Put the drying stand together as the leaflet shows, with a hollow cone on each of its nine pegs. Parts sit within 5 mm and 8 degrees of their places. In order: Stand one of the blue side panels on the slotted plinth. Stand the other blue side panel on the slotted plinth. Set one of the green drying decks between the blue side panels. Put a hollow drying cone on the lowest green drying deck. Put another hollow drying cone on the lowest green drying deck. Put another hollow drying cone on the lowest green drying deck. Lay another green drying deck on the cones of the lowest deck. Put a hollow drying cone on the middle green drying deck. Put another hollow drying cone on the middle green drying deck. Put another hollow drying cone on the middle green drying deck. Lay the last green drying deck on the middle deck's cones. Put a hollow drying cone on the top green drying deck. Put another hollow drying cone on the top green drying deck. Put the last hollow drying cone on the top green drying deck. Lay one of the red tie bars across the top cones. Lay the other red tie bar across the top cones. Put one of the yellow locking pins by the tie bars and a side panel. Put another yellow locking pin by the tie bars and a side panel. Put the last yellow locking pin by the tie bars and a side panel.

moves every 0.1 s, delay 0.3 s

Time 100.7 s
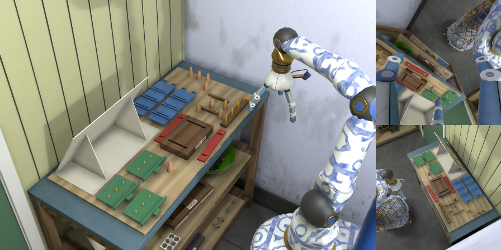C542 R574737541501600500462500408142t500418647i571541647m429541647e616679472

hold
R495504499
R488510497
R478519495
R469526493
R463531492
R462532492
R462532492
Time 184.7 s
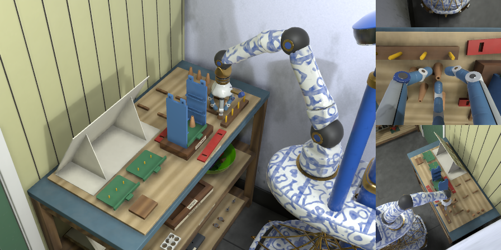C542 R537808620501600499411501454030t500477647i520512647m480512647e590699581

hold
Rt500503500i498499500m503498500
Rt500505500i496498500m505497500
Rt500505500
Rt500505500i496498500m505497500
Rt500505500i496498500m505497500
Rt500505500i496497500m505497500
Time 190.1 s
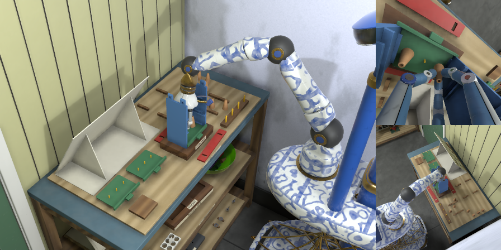C542 R497794579489597479447476418011t500487646i513508646m489506647e578703574

hold
hold
hold
hold
Rt500504498i495497497m506498497
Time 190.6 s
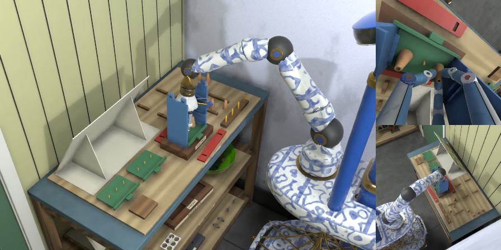C542 R497796579489597479447476418011t500487646i513508646m489506647e577704575

Rt500501499i498499499m502499499
Rt500499500i501500500m499500500
Rt500499500i501501500m499501500
Rt500498500i502501500m498501500
Rt500497500i502501500m498501500
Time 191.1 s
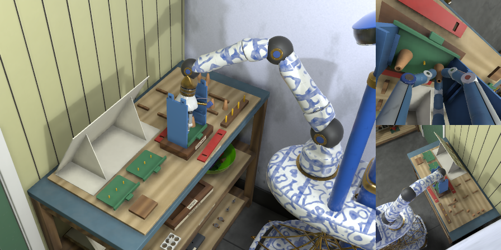C542 R497796579489597479447476418012t500487646i514508646m489507647e577704575

Rt500497500i502501500m497502500
Rt500497500i501501500m497502500
hold
hold
hold
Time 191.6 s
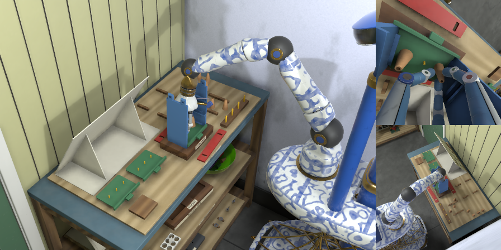C542 R497796579489597479447476418019t500483647i516509647m485508647e577704575

R500494500t500497500i502501500m497501500
R500487500t500496500i503502500m496502500
R502478499
R506474497i502501500
R515475491
R525481483
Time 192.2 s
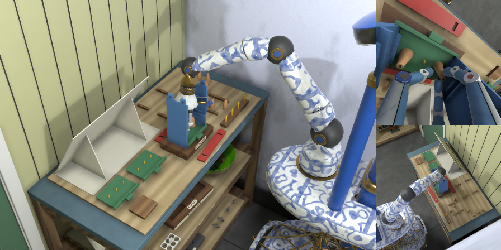C542 R497794579488597479447476418026t500479647i518510646m482510647e578703574

R536488476
R543495473
R545500482500502499500
R543503495501504498500
R540507515502507496500
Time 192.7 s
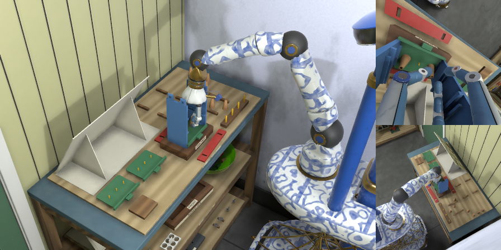C542 R509783571488597479447476419030t500477647i520511647m480511647e593691565

R537511532503509495500
R535513541503510495500
R533513543503511496500
R527512546504511496500
R519512549504511495500
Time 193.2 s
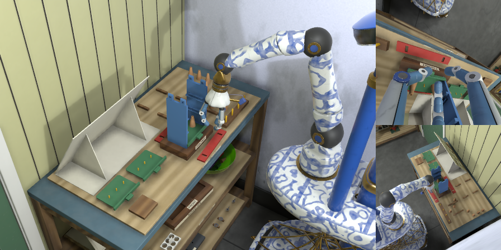C542 R528786574489598483439480423030t500477647i520511647m480511647e603686559

R510512553504510495500
R506513554504510496500
R504512555504510497500
R504512554504510497500
R503512555504510496500
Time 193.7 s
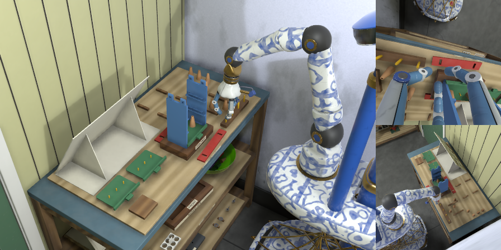C542 R540792599494599490424489436030t500477647i520511647m480511647e603688566

R503512553504510496500
R503510544504508497500
R502507532503506499500
R501503518
R500501507501501500500
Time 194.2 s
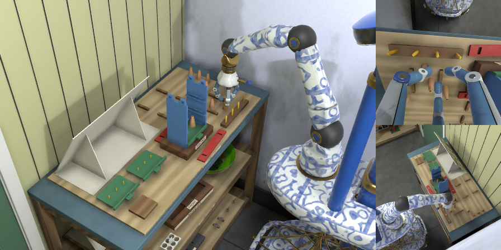C542 R543798627500600496414498450030t500477647i520511647m480511647e595696580

R499500500
hold
hold
hold
R500504500
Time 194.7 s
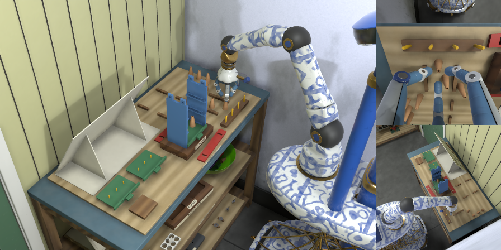C542 R543800636501600498411500455030t500477647i520511647m480511647e593700585

R500509500
R500515499501500500500
R500519499
R500517499
R500513500
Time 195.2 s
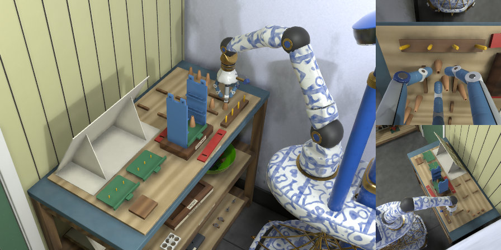C542 R543804636501600499411500454030t500477647i520511647m480511647e592701585

R500506500
hold
hold
Rt500503500i498499500m503498500
Rt500505500i496498500m505497500
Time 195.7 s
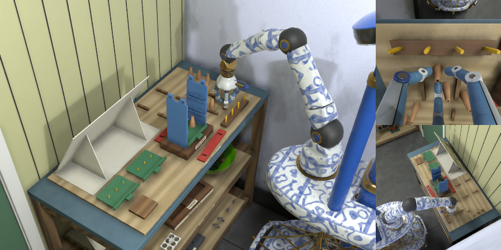C542 R543809635501600500411501454030t500477647i520511647m480511647e591702587

Rt500505500m505497500
Rt500505500i496497500m505497500
Rt500505500i496497500m505497500
Rt500505500i496497500m505497499
Rt500505500i495498500m506497499
Rt500501500i499500500m502499500
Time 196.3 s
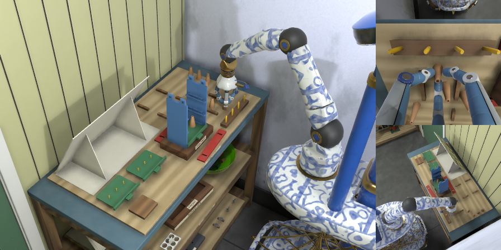C542 R543809635501600500411501454018t500484647i515509647m486508647e591702587

Rt500503498i495497497m506497497
Rt500505497i492495496m508495495
R500499500i493496496
R500493500m507496496
R500484499
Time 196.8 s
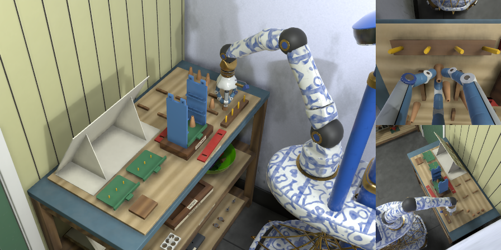C542 R543809635501600500411501454011t500487647i513507647m489506647e591702587

R499475489
R497470477
R496469464
R494470456
R494471452
